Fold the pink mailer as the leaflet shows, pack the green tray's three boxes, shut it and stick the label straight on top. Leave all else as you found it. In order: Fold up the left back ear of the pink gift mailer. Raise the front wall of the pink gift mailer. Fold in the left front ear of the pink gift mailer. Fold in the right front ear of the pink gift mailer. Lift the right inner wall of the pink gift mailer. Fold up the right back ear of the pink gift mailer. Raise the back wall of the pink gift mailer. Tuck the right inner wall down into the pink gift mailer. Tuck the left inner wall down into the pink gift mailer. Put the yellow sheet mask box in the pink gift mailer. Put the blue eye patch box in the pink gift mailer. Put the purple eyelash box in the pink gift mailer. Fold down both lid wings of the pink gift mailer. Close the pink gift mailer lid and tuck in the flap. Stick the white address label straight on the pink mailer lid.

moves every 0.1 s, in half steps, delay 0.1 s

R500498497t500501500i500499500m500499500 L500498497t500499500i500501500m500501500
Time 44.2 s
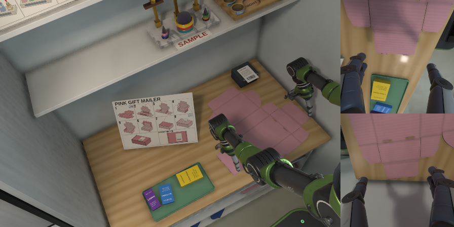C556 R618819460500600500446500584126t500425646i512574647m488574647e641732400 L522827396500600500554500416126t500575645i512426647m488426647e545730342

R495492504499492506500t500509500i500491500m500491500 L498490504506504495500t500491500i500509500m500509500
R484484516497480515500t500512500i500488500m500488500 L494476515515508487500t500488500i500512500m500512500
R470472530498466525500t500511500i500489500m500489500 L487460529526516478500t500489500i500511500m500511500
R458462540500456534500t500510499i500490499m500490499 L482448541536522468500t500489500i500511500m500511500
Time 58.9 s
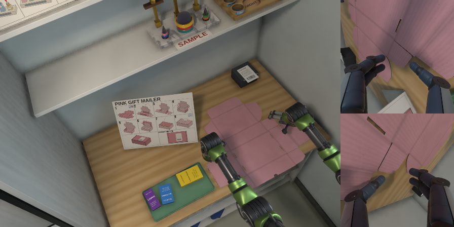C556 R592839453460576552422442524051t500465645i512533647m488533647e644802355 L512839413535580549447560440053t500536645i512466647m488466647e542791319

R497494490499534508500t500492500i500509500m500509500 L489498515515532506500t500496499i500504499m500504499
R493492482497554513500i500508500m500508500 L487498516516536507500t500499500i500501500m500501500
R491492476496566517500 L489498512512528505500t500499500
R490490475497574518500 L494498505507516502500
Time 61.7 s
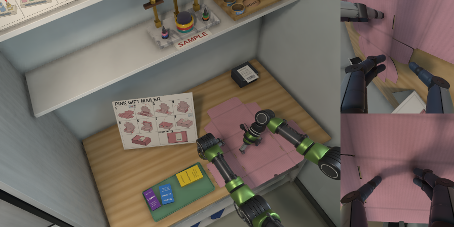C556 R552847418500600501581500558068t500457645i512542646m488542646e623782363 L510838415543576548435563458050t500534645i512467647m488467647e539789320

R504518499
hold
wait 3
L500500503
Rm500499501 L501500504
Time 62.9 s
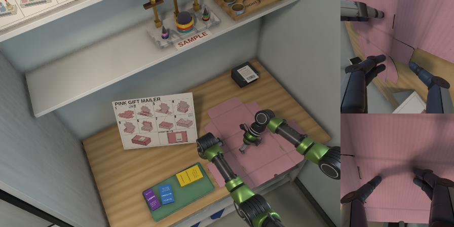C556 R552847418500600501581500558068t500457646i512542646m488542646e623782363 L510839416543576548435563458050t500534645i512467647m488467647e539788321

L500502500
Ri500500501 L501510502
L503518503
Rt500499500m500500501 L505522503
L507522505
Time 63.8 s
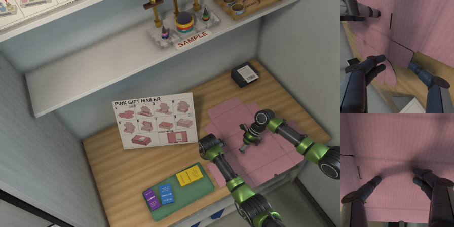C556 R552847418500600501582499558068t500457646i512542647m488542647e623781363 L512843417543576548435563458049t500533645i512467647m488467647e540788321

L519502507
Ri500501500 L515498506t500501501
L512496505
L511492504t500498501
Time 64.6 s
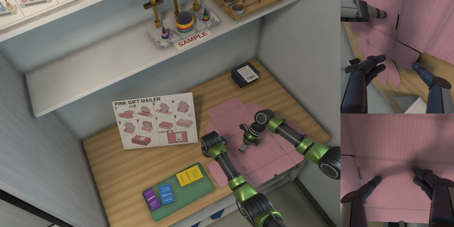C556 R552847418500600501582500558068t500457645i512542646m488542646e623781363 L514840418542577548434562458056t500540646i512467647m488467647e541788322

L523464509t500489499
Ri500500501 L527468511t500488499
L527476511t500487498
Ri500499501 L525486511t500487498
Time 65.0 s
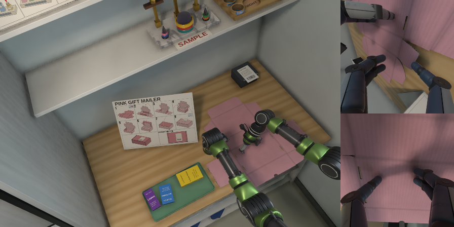C556 R552847418500600501582500558068t500458645i512543646m488543646e623782363 L516834419541577548434562458054t500539646i512467647m488467647e542788323

Rt500497501 Lt500487498
hold
Rm500498501 Lt500493500
Rt500497500 Lt500498501
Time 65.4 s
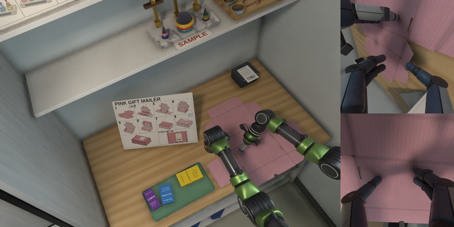C556 R552847418500600501582500558068t500457646i512542647m488542646e623781363 L517832420542577548434562458042t500526643i512467647m488467647e543787323

L508508504t500502502
Lt500504502
L503506500t500506502
L493502498t500507502
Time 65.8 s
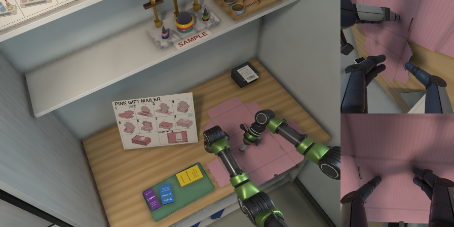C556 R553847418500600501582500558068t500457645i512542647m488542646e623781363 L517831420542577548434562458042t500526644i512467647m488467647e543787323

L480510491t500507502
L470526486t500506502
L466546484t500504501
Rm500500501 L472560485t500501500
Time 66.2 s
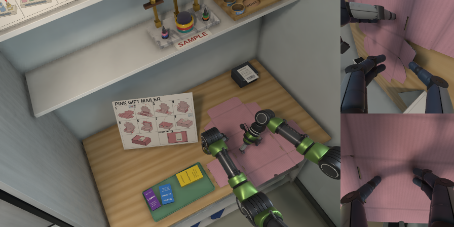C556 R553847418500600501582499558068t500456645i512541647m488541646e623782363 L514834419543577548435563458050t500535647i512467647m488467647e541787323

L486556493t500499499
Ri500501500 L507540502
L520516512502502499500
Rt500499500m500500501 L529498520502504493500
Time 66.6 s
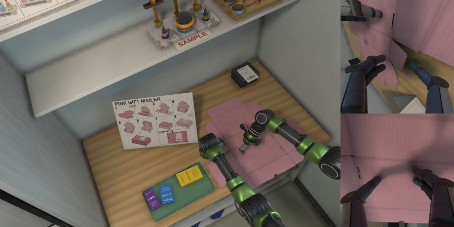C556 R553847418500600501582499558068t500456645i512541647m488541647e623782363 L512842418543576548435563458050t500534646i512467647m488467647e540788322

L533480527501508492500
L537466532499510490500
Ri500501500m500500501 L541456536497508490500
Rt500499501i500501501 L543452539497504487500
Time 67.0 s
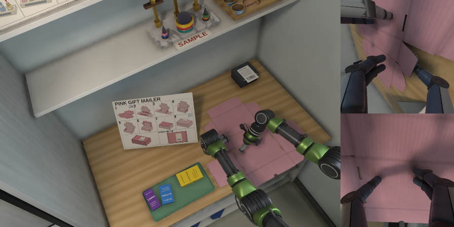C556 R552847418500600501582499558068t500457645i512542646m488542646e623781363 L518839422549574546436567461050t500534646i512467647m488467647e540784325

L547458541498492478500
L552470540500476466500
R505518496498498501500m500500501 L551488536501462455500
L545504533502454449500
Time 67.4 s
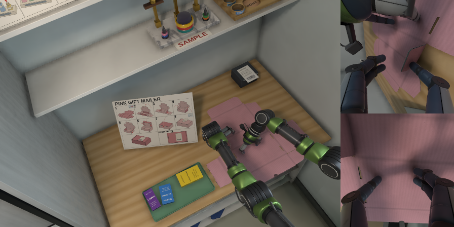C556 R552847418500600501582500558068t500457646i512542647m488542647e623782363 L526832429556567549449574457051t500535646i512467647m488467647e540777331

L537524526506454448500t500498499
Rt500498500 L534544519516460453500
L523536509523468468500
L505496496523476494500
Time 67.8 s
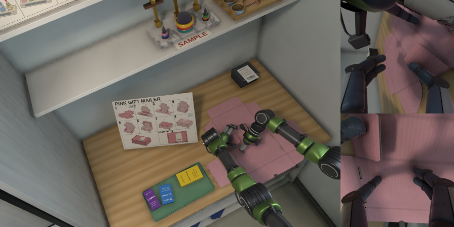C556 R552847418500600500582500558068t500457646i512542647m488542647e623781363 L533836434558547567484586452049t500533645i512467647m488467647e540779329

L487454487518482516500
L481438477524486535500
Rt500498500 L485442466534488547500t500498501i500503500m500503500
L494450440534488547500t500498500i500502499m500502499
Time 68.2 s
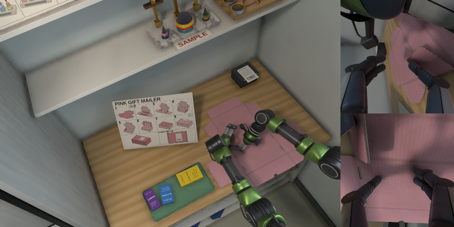C556 R552847418500600501582500558068t500457646i512542647m488542647e623781363 L531830432546542578481591462049t500533645i512467647m488467647e545793319

Rm500500501 L505454415523486540500t500490498i500509498m500509498
L517458389507482528500t500481494i500515496m500515496
L529464375493478516500t500479493i500517496m500517496
Ri500501500 L541472367483476511500t500506503i500497502m500497502
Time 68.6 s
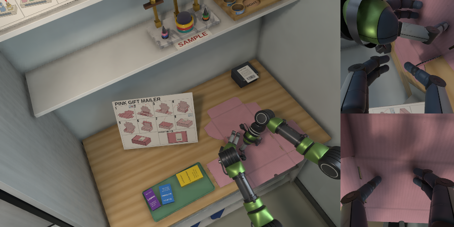C556 R552847418500600501582499558068t500457646i512542647m488542647e623781363 L531822418529541587464588470024t500519642i512478644m488478644e554808302

L551480367479476509500t500513505i500491503m500491503
L564498374480474498500
L577516384483470483500t500506501
L589534395486466467500
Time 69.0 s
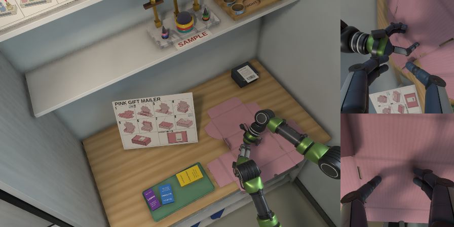C556 R552847418500600501582500558068t500457646i512542646m488542647e623781363 L540820395514551585467583456037t500528645i512473646m488473646e563816286

L596546402488462458500
L599556410486458455500
L600566417483454454500
L590576433481454464500
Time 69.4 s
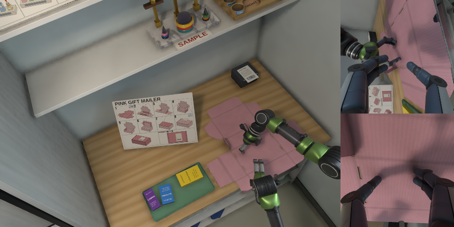C556 R552847418500600501582500558068t500457645i512542646m488542647e623781363 L556827379507554584499584446040t500529645i512473646m488473646e571821269

L574588451481454480500
L553590476483456496500
L537588498488458507500
L521568522496464511500
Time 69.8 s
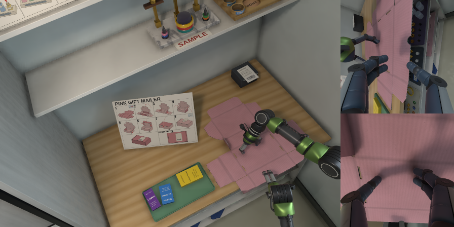C556 R552847418500600501582500558068t500457646i512542646m488542647e623781364 L568842371491562578523577441040t500529645i512473646m488473646e574822258

L509546542502472512500
L501522546506482508500
L498508535
L497500521504496502500
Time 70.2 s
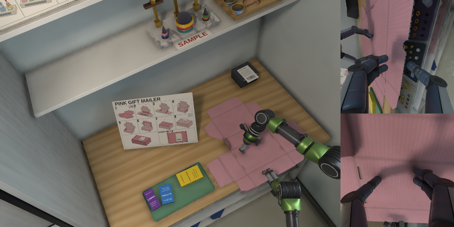C556 R552847418500600500582500558068t500457645i512542646m488542647e623781364 L569850377475561575528579445040t500529645i512473646m488473646e574822261

Rt500499500 L499498511
Ri500501501 L499500506501498502500
L500500503501500502500
hold
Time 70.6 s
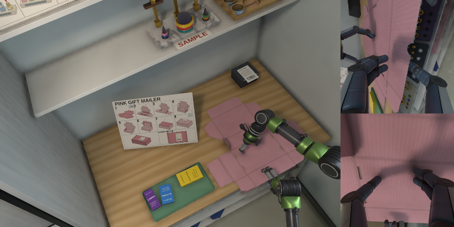C556 R552847418500600501582499558068t500457645i512542647m488542647e623781363 L569849379473560576528580447040t500529645i512473646m488473646e574821263

hold
L498482504
L498464510497498500500
L493442519
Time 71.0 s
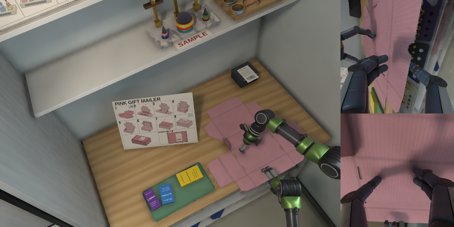C556 R552847418500600501582499558068t500457645i512542647m488542647e623781363 L568848380473559576528580447040t500529645i512473646m488473646e574821263

L487432529498496501500
L482428541503498503500t500498500
L475432552508498504500t500495499
Ri500501500m500500501 L468446565512500505500t500492499
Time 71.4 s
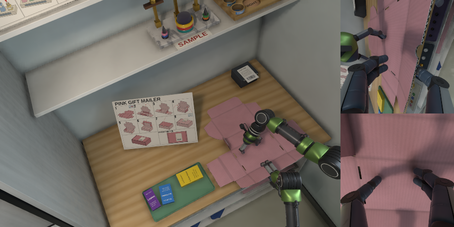C556 R552847418500600501582500558068t500457645i512543647m488542646e623781364 L566838384472560575528580447046t500536646i512473646m488473646e574821270

Ri500500499 L465464573515502506500t500489499
Ri500499499 L462490579519508507500t500488499
L467506569521516506500t500487498
L486502530508522501500t500488498
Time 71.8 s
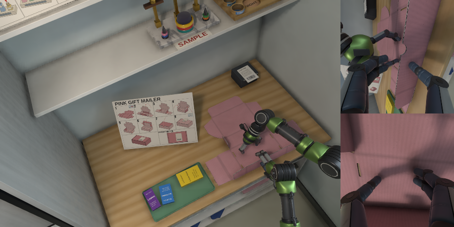C556 R552847419500600501581499558069t500456645i512542646m488542646e623781364 L561833396472553580524585453043t500532646i512473646m488473646e574819278

L509490482495526494500
Rt500500501 L525492445485528489500
L532504429483530486500t500502500i500496500m500496500
L522522427489532483500t500507501i500494500m500494500
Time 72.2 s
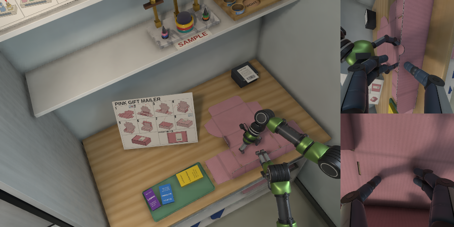C556 R552847419500600501581500558069t500456646i512542646m488543646e623781364 L562832393486555582520583447033t500522644i512472646m488472646e573819278

Rm500499501 L504532429494534487500t500509501i500495500m500495500
Rt500501500 L464530431495538504500t500508501
L425516435495542525500
L395506439492540540500t500503500
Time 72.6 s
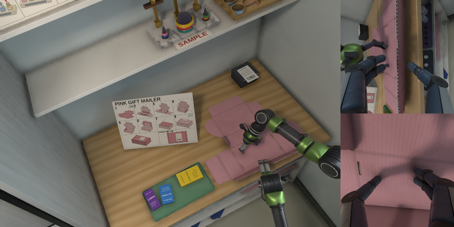C556 R552847419500600501581500558069t500457646i512542646m488543646e623781364 L561836381505559580511580440047t500532645i512467646m488467646e572821269

L386502447492532543500t500502500
L404502460493522535500
Rm500498501 L434502474495512525500
Rt500501500i500499501 L463500487497506515500
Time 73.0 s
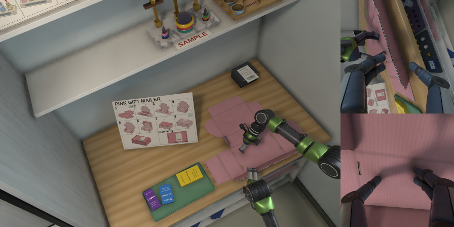C556 R552847418500600501581500558069t500457646i512542646m488543646e623781364 L544837373506564577482576438050t500534645i512467646m488467646e571821266

L482500494
hold
hold
Rm500497501
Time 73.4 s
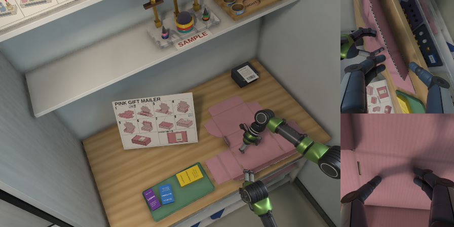C556 R552847418500600501581500558069t500457646i512542647m488543647e623781364 L540837371505565576477575438050t500534645i512467646m488467646e571821266

Rt500501499
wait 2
L493496514498518504500
Rt500500501i500499500 L483494530497538505500
Rt500499501m500497501 L473488551494562508500
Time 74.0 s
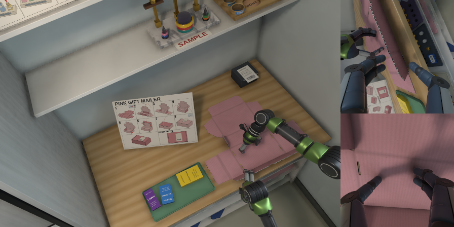C556 R552847418500600501581499558068t500458645i512542647m488542647e623781363 L540837372506565576476575438050t500534645i512467646m488467646e571821266

L473486564494576508500
L483480574494582508500
L499478574494582505500
L522476567495576504500
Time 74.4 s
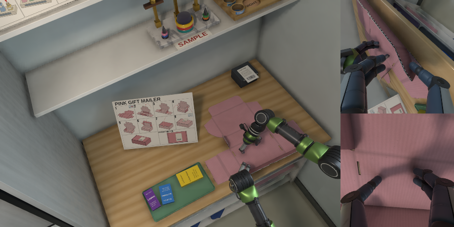C556 R552847419500600501581499558067t500457645i512542647m488542647e623781364 L537835381532568566450571451050t500535645i512467646m488467646e562818282

L540480558497570503500
L560484541500562500500
L569488523502556499500
R505518493 L575494503502548499500t500498500
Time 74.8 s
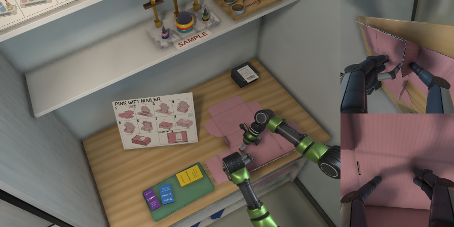C556 R552847419500600501581499558067t500457645i512542647m488542647e623781363 L542832391555570545433569475051t500535645i512467646m488467646e557811297

Rt500499501 L574502485503540497500
L571512470503528487500
L557516463502516480500
Rt500498500 L522496474506508492500
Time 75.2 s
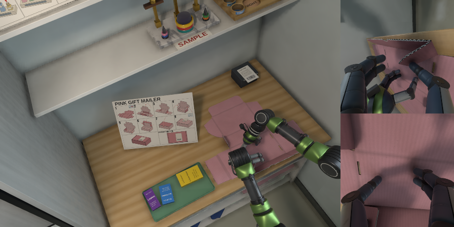C556 R552847419500600501581500558067t500457646i512542647m488542647e623781364 L555832390566568531430571493050t500534645i512467646m488467646e559811298

R505516493 L485468492515506511500
R505502493 L458446496519500520500
R509484495498498504500 L450442490518492519500
R530466498502488514500i500500501 L457452486515490511500
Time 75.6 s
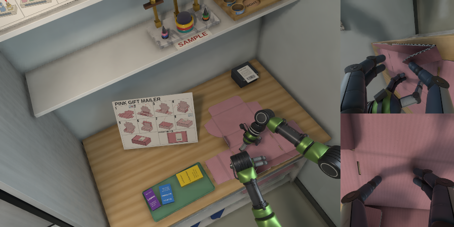C556 R552847419500600501581500558068t500457646i512541647m488542647e623781364 L556828387567567532429570501049t500534645i512467646m488467646e560813295

R556446505510474528500t500501500i500501500m500499500 L470464486512494508500t500504500i500496500m500496500
R593432511520460543500m500501499 L480474504510508515500t500506500i500495500m500495500
R615422513530450555500 L485482523507524528500t500505500
R629418515546448561500m500502500 L484486547509544545500
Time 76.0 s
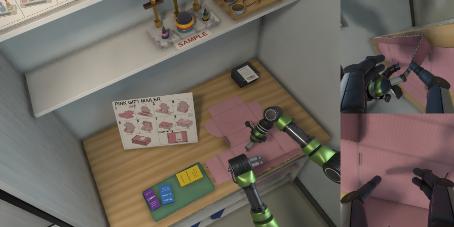C556 R559840419487599504573507568067t500456646i512542647m488540647e632792360 L549822386561569540424565504055t500536645i512465646m488465646e559813293

R633420509562452563500t500504500i500496500m500496500 L487492563508558556500
R634428495577458555500t500505500i500495500m500495500 L496516571506566563500
R632438481588462544500t500505500i500495500 L509542573501568564500
R632450468594464529500t500505500i500495500m500495500 L522564570498570564500
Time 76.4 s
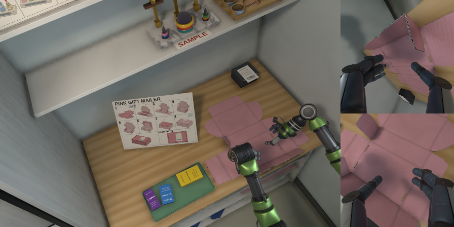C556 R580826422450583525548503587062t500460646i512540647m488538647e653808349 L546821395549583526414541531059t500539645i512463646m488463646e559809303

R630462457598464515500t500505500i500495500 L528574565497570565500
R626482445597460500500t500507499i500495499m500495499 L531576560494570565500
R616504432595456486500t500502500i500497500m500498500 L531578553493566563500
R594532425588450471500i500499500 L524572538491550549500
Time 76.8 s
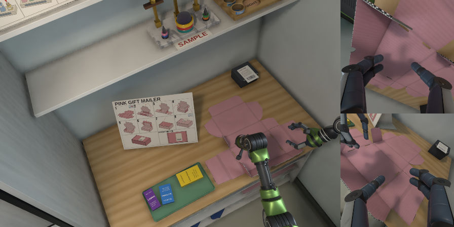C556 R602819416432553551531458585051t500466646i512534647m488533647e667819328 L549833406522597509425511565059t500539645i512462646m488462646e565806309

R566556427580444459500 L515568521493532532500
R526576450571436451500 L506556508494516515500
R495586478562434446500 L501544502
R482574497545446454500 L500532500
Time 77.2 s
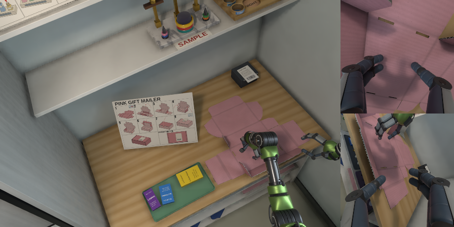C556 R615826405424541551495419559050t500466646i512533646m488533647e673821309 L552844411500600501441500581059t500539645i512462646m488462646e569804312

R483554501532462466500 L499524498
R490528501517480480500 L500518497
R494514499 L502520496
hold
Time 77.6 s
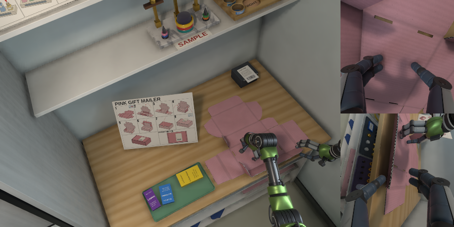C556 R612837405422548540464413534050t500466646i512533646m488533647e672821310 L552847412500600500442500582060t500539645i512462646m488462646e569804312

R498502501500500497500 Li500500501m500500501
L500520497
hold
Lm500501502
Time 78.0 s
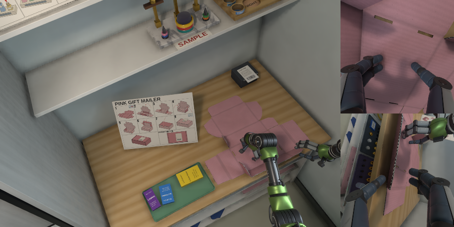C556 R611837405423549540462414533050t500466646i512533646m488533647e672821310 L552847412500600500442500582060t500539645i512461646m488461646e569804312

L502520496t500501501i500501502
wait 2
R498500501
Li500501501
Lt500502500
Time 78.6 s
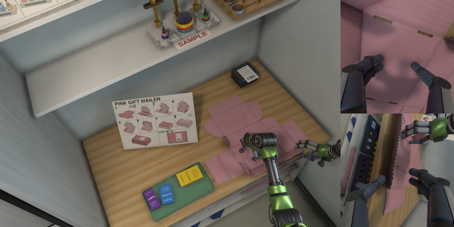C556 R611837405423549540462414533050t500466646i512533646m488533647e672821310 L552847412500600500442500582060t500539646i512462647m488462647e569804313

R498500501 Li500502501
hold
Lm500501501
hold
R495498504502490496500
R489496512508476488500
R479492522515456477500 Li500501500
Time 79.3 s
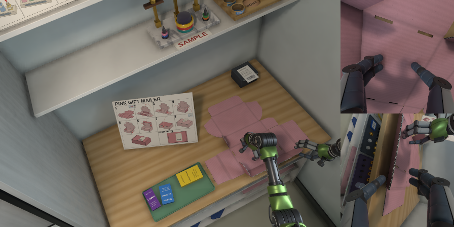C556 R611837405422550538460414531050t500466646i512533646m488533647e672821311 L552847412500600500442501582060t500539646i512462647m488462647e569804313

R469486531523438468500 Lm500501500
R457480536526426465500
R447472539527420467500
R436468530524422475500
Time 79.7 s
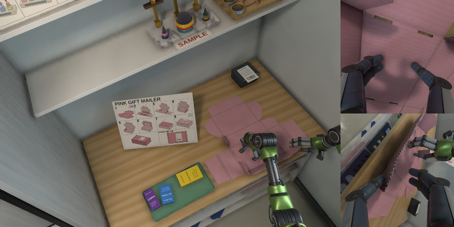C556 R606835410422560517439420502050t500465646i512533646m488533647e667820323 L552847412500600500442500582060t500539645i512462646m488462646e569804312

R428470516518428485500 Lt500502500i500502501
R425476495512434490500
R430484475507440496500t500502499
R440492456503448497500
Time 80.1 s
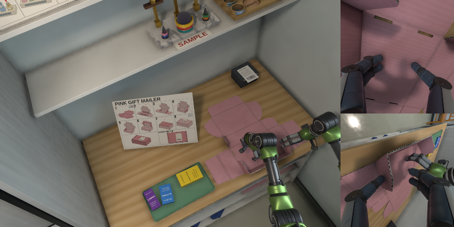C556 R594831411426567491439428467051t500464646i512533646m488533647e659814338 L552847412500600500442500582060t500539645i512462646m488462646e569804312

R450502443500456500500 Lm500502501
R462514433495466504500t500502500
R475526430485480510500t500502500
R492518447486492512500 Lt500502501
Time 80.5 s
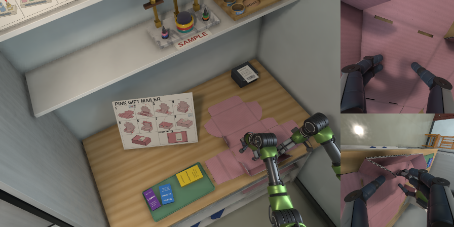C556 R586832401431567472449428453050t500466645i512533646m488533647e655813339 L552847412500600500442500582060t500539645i512462646m488462646e569804312

R509490482501496507500
R523460512515502506500
R533446524518510509500
R543448524513518513500 Lm500502501
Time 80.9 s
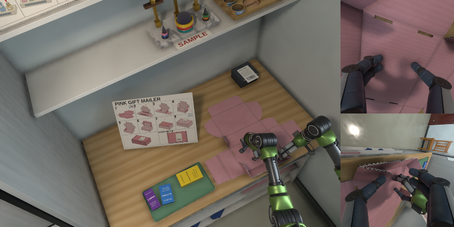C556 R587829398428564472453426452049t500467645i512533646m488533647e657815336 L552847412500600500442500582060t500539646i512462646m488462646e569804312

R552452525507526515500
R565464537508532509500t500499500 Li500502501
R580480558509540498500
R588498580506550492500
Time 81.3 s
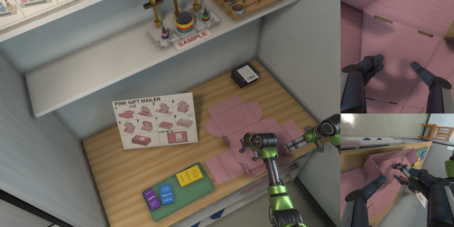C556 R596821404421560487451425455049t500467645i512533646m488533647e661816334 L552847412500600500442500582060t500539646i512462647m488462647e569804312

R586514597496560493500 Lt500502500
R580530605489568493500
R573540606486572496500
R565552607496564493500 Lm500501501
